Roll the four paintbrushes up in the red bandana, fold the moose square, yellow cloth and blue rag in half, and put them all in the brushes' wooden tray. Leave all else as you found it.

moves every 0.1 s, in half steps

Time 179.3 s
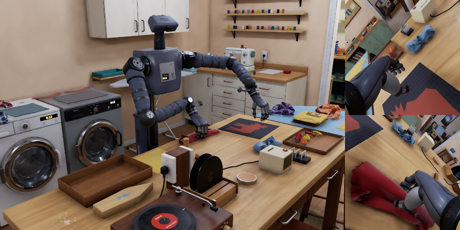C518 R540682712500600500570500429032t517514625i521561626m504559626r487556622l472554610e461641677 L628659727500600500446500584044t515482624i521424625m504424626r488423622l472421609e601590824

R498502502l500499500e502496498
R496502502t500527495m501492497e500496498
Re500498500
hold
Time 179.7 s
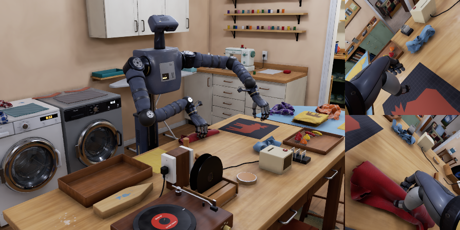C518 R540682712500600500570500429031t517514625i521561626m504559626r487555622l472553610e461641676 L628659727500600500446500584044t515482624i521424625m504424626r488423622l472421609e601590824

Rm500492497
Ri499486496
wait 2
Rl500499500
Rm500491497
Ri499486495
Rt499528495
Ri499485495
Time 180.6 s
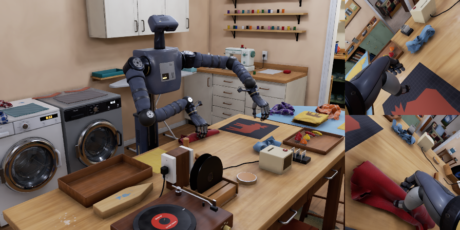C518 R540682712500600500570500429031t517513625i521561627m503558627r487555622l472552610e461641676 L628659727500600500446500584044t515482624i521424625m504424626r488423622l472421609e601590824

hold
Rl500499500
Ri500485495
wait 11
R500496500
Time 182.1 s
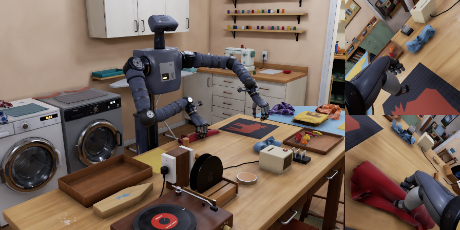C518 R540682712500600500570500429031t517513625i521560627m503558627r487555622l472551610e461641676 L628659727500600500446500584044t515482624i521424625m504424626r488423622l472421609e601590824

R500488500500498500500
R504478498500496498500
R506470496500496500500m501491496
R512468495500494500500t499529494
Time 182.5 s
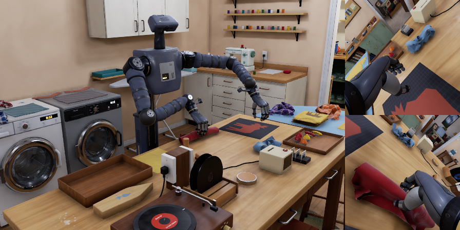C518 R541677712500600500572500431031t517513625i521560627m503558626r487555622l472551610e462640675 L628659727500600500446500584044t515482624i521424625m504424626r488423622l472421609e601590824

R518468493500492500500
R521472489500492500500
R523476485500494500500
R523482483500494500500
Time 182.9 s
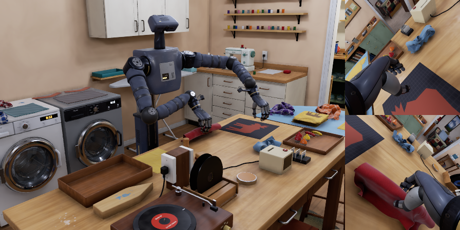C518 R545671709500600500576500435031t517513625i521560627m503558626r487555622l472551610e465637673 L629659727500600500446500584044t515482624i521424625m504424626r488423622l472421609e601590824

R523486483500494500500e513482487
R521488485500496500500
R519492487500496500500
R515496489
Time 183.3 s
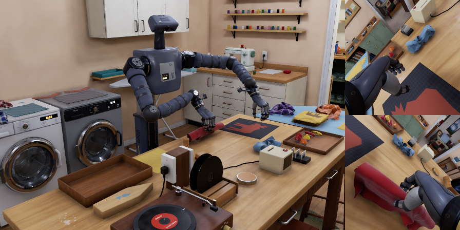C518 R550669706500600500578500438031t517513625i521560627m503558626r487555622l472551610e468633671 L629659727500600500446500584044t515482624i521424625m504424626r488423622l472421609e601590824

R508498492
R504498496
hold
hold
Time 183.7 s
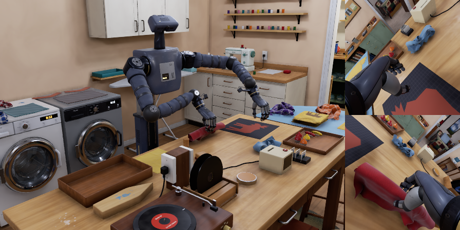C518 R551669705500600500578500438031t517513625i521560627m503558626r487555622l472551610e468633671 L629659727500600500446500584044t515482624i521424625m504424626r488423622l472421609e601590824

hold
hold
hold
hold
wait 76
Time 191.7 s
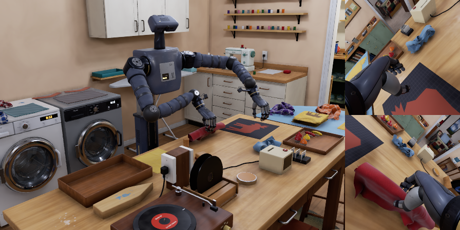C518 R551669705500600500578500438031t517513625i521560627m503558626r487554622l472551610e468633671 L628659727500600500446500584044t515482624i521424625m504424626r488423622l472421609e601590824

R502494496496500496500
R506488494494500492500
R509484490491500487500
R511482487487500485500
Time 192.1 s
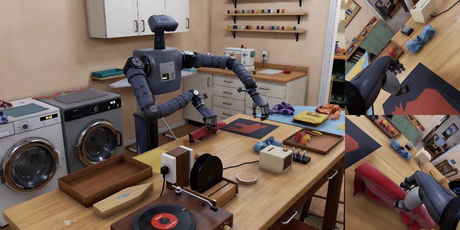C518 R552667704506600496578493438031t517513625i521560627m503558626r487554622l472551610e468633671 L628659727500600500446500584044t515482624i521424625m504424626r488423622l472421609e601590824

R513482487485500481500
R515486487483498477500
R513494487481500477500e490500495
R513500487481500477500e492500498
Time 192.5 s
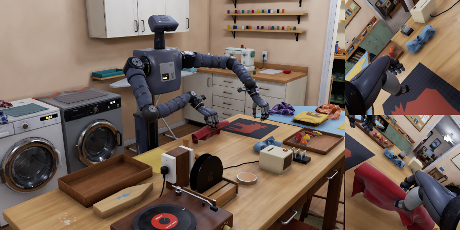C518 R556664700519597485576475440031t517513625i521560627m503558626r487554622l472551610e466633670 L629659727500600500446500584044t515482624i521424625m504424626r488423622l472421609e601590824

R513502487481500477500
R509506490483500479500
R500516500487500485500
R489524509494500492500
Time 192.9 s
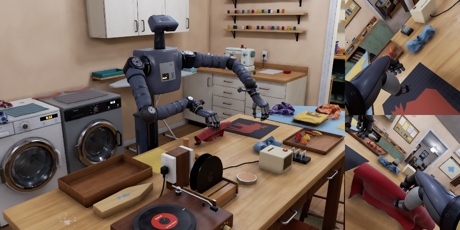C518 R558665698536589471570454445031t517513625i521560627m503558626r487554622l472551610e463635671 L629659727500600500446500584044t515482624i521424625m504424626r488423622l472421609e601590824

R483528517
R479526519
R479522521502500502500
R479516519504500506500e496506504
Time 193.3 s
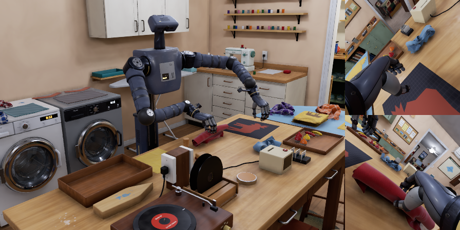C518 R554671702536589472569454445031t517513625i521560627m503558626r487554622l472551610e460638673 L628659727500600500446500584044t515482624i521424625m504424626r488423622l472421609e601590824

R481510517504500506500e500502502
R485508515504500504500
R489506511504500504500
R492502508502500504500
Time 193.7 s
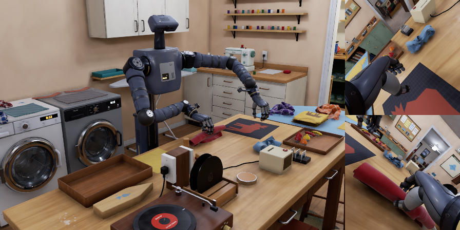C518 R551673705533591474571458443031t517513625i521560627m503558626r487554622l472551610e460639674 L628659727500600500446500584044t515482624i521424625m504424626r488423622l472421609e601590824

R496500506
hold
hold
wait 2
R494502504504500502500
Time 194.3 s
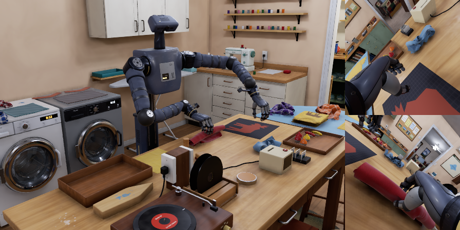C518 R550673706532591474572459443031t517513625i521560627m503558626r487554622l472551610e460639674 L628659727500600500446500584044t515482624i521424625m504424626r488423622l472421609e601590824

R488506507506500506500
R483508513507500510500
R481510517511500513500
R477510521513500517500
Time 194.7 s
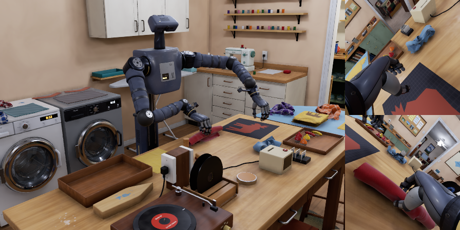C518 R547675708527594479574466442031t517513625i521560627m503558626r487554622l472551610e459640675 L628659727500600500446500584044t515482624i521424625m504424626r488423622l472421609e601590824

R475510521515500521500e502500500
R475510521517500521500e504498500
R477510519519500521500
R479512517519500523500
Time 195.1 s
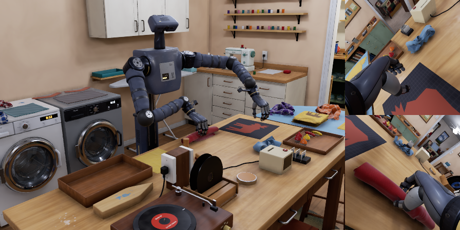C518 R541678714510599493578488438031t517513625i521560627m503558626r487554622l472551610e459640675 L629659727500600500446500584044t515482624i521424625m504424626r488423622l472421609e601590824

R483510515519500525500
R487508513519500525500
R490508507519500523500
R494506504517500519500
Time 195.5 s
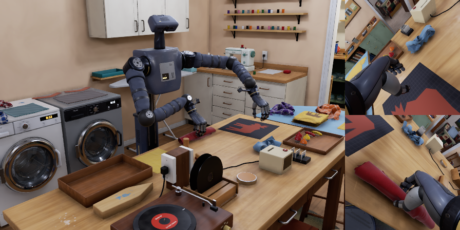C518 R537680717491599507578511438031t517513625i521560627m503558626r487554622l472551610e460641676 L629659727500600500446500584044t515482624i521424625m504424626r488423622l472421609e601590824

R496504504513500515500
R498504502509500513500
R500502500506500508500e508494496
R500500498504500504500
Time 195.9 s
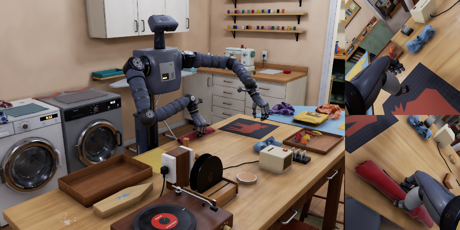C518 R536681718482597515576523440031t517513625i521560627m503558626r487554622l472551610e462640676 L628659727500600500446500584044t515482624i521424625m504424626r488423622l472421609e601590824

hold
hold
hold
hold
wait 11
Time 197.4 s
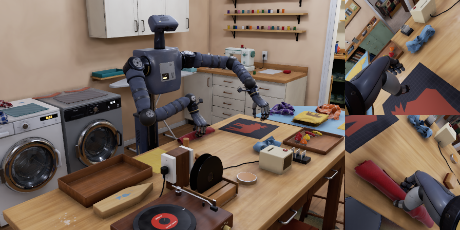C518 R536681717481597515576524440031t517513625i521560627m503558626r487554622l472551610e462640676 L628659727500600500446500584044t515482624i521424625m504424626r488423622l472421609e601590824

R500500502496500498500t499528495i499486495m501492497r501498499l500501500
R498500502494500494500t499519497i500497498m501502499r500505500l497510502
R498498502492500492500t498503500i500515500m500512500r499518501l497522503
R498498500492500492500t498493499i500521499m500523499r498531500l500533500
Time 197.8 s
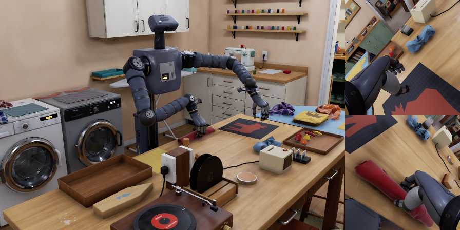C518 R536681718485598512577519439033t516517625i522565627m504564627r487562622l469562612e461641676 L628659727500600500446500584044t515482624i521424625m504424626r488423622l472421609e601590824

R498498502493500490500t498488500i499522499m500520499r501525499l502524498
R498498502491500489500i499515499m500516499r502513499l501513498
R498496502492500492500t500497499i500507499m500508499r501505499l502507498
R498494504494500492500i500502500
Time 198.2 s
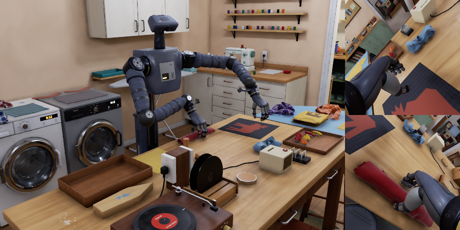C518 R536681718492599506578510438065t514506625i521587626m504585626r488586622l470587610e460641676 L628659727500600500446500584044t515482624i521424625m504424626r488423622l472421609e601590824

R496494504494500492500
R496490502494500494500
R498482500496500496500
R500474500496500496500
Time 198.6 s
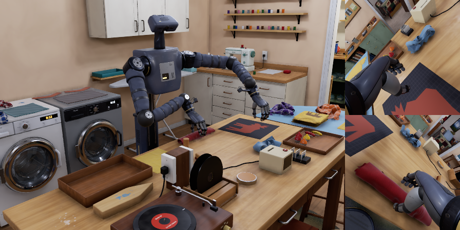C518 R535679718497600502578503438066t515507624i521588626m504587625r487588621l472590609e459641676 L628659727500600500446500584044t515482624i521424625m504424626r488423622l472421609e601590824

R502462498496504496500
R508454494498506498500e524488495
R529456480498510498500e536482494
R552464465500514500500
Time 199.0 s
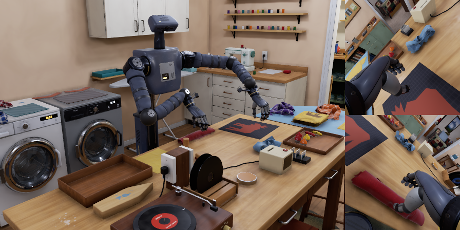C518 R538669716500600500575499434066t515507624i521588626m504587625r487588621l472590609e464639675 L628659727500600500446500584044t515482624i521424625m504424626r488423622l472421609e601590824

R564472457500516500500
R569478454500516500500
R571484454500516500500
R571486456500516500500e546476507
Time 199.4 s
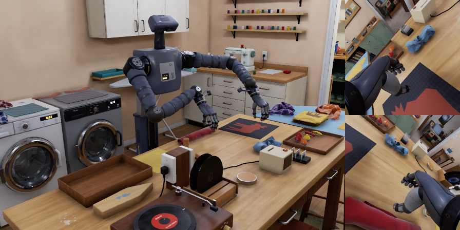C518 R554664706500600500567501425066t515507624i521588626m504587625r487588621l472590609e474635677 L629659727500600500446500584044t515482624i521424625m504424626r488423622l472421609e601590824

R568488458498514498500e546474507
R566492460498512498500e542478508 L500500500
R558494463500512500500e538482510
R550494469500510500500e533482512
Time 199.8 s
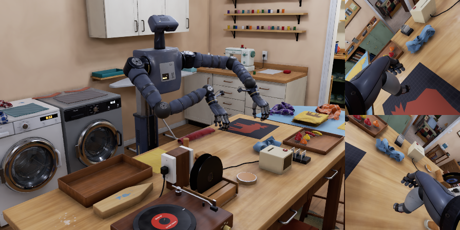C518 R568662697499600500559500419066t515507624i521588626m504587625r487588621l472590609e484630679 L629659727500600500446500584044t515482624i521424625m504424626r488423622l472421609e601590824

R541498476500508498500e528484510
R535498480500506498500
R525500483
R519498489498502498500
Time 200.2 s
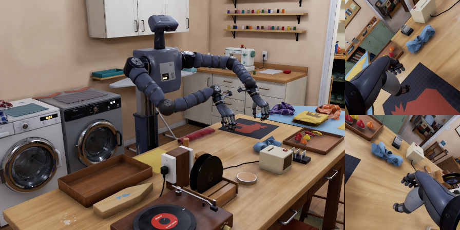C518 R576662693500600500555501416066t515507624i521588626m504587625r487588621l472590609e489627681 L629659727500600500446500584044t515482624i521424625m504424626r488423622l472421609e601590824

R508500494
R502500500500502500500
hold
hold
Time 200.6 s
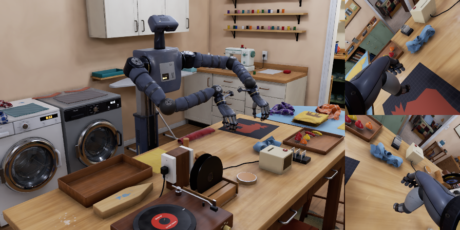C518 R578662692500600500554500416066t515507624i521588626m504587625r487588621l472590609e490627682 L629659727500600500446500584044t515482624i521424625m504424626r488423622l472421609e601590824

B500500501
B500500510
B500500526
L502500504 B500500543
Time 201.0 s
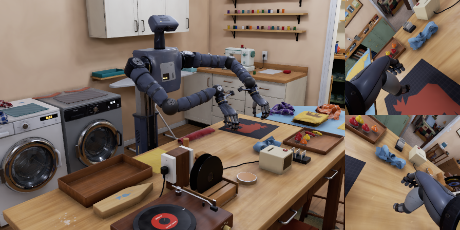C518 R580662695500600500557500418066t515507624i521588626m504587625r487588621l472590609e493627682 L630659732500600500443500582044t515482624i521424625m504424626r488423622l472421609e600590829

R504498506 B500500555
L502500508 B500500562
B500500563
B500500558
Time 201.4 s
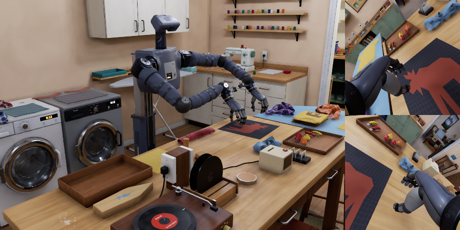C518 R596661721500600500572500431066t515507624i521588626m504587625r487588621l472590609e511627689 L637659768500600500427500569044t515482624i521424625m504424626r488423622l472421609e588590853

B500500547
B500500532
R498500496 L500500494 B500500515
R498500494 L500500492
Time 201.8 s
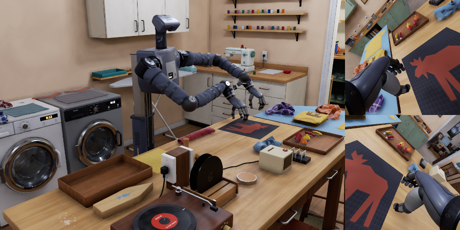C518 R600661732500600500578500437066t515507624i521588626m504587625r487588621l472590609e520627694 L637659781500600499422501562044t515482624i521424625m504424626r488423622l472421609e580590865

hold
hold
hold
hold
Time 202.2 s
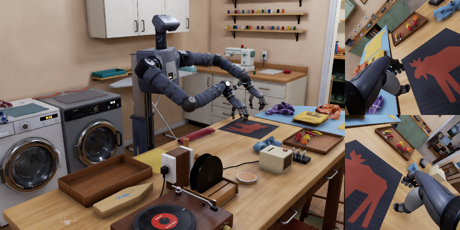C518 R600661731500600500578500437066t515507624i521588626m504587625r487588621l472590609e520627693 L637659780500600500422500563044t515482624i521424625m504424626r488423622l472421609e580590864

R502506502t500507500i500495499m500493500r500493500l500494500 L502508500
R502516502i500490499m500489500r500489500l500489500 L506520496
R504526502t500506501i500490500m500495500r500495500 L508532494502502502500
R506532504502502502500t500505500i500495500m500496500r500495500 L510540495
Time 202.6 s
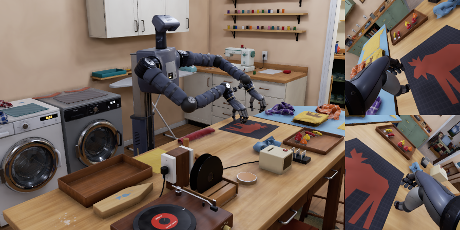C518 R600666731500600500577500437050t515513624i521578625m504579625r487580621l472579609e520628694 L638664780499600500423499563044t515482624i521424625m504424626r488423622l472421609e581591862

R506540504t500504500i500497500m500498500 L512548497
R504546504t500499500i500499500m500499500 L512552497500502502500
R502548502t500506500i500496500m500498500 L506550496
R502544500t500502500i500500501m500499500e500500500 L502546498
